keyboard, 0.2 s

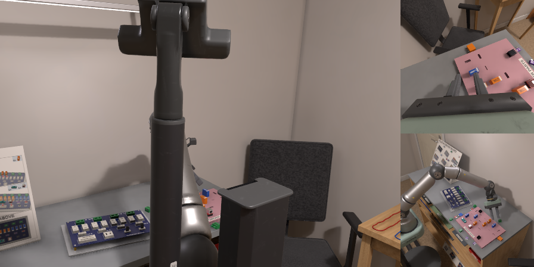R 15 552 1387, 62 76 20, 32 -1 -95, 30. Base. Camera 625, 1 25 97, 100 -4 0

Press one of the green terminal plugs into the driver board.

> a22 f18 w26 i2 e8 l6
